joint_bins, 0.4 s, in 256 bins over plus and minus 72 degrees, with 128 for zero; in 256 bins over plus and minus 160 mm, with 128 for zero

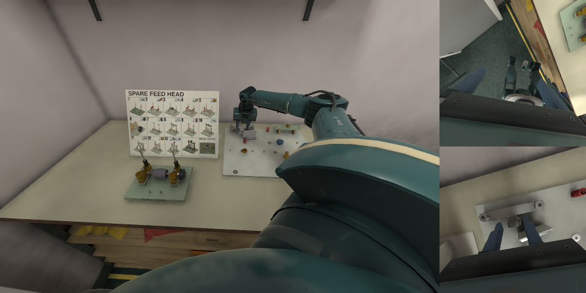R joints 79 70 -88 65 -103 66 44, 515 -605 901, 23 -23 -94, -71 -70 -1, 43. L joints 136 50 -98 122 129 -98 73, 305 177 1164, 0 0 -100, 0 -100 0, 110. Torso joints 393. Base. Head -42 40. Camera 93 -57 1330, 57 -51 -64, -67 -74 0

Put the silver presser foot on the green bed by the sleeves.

123 126 127 126 128 122 129 99 128 128 128 128 128 128 128 255 128 128 128 128 128 128
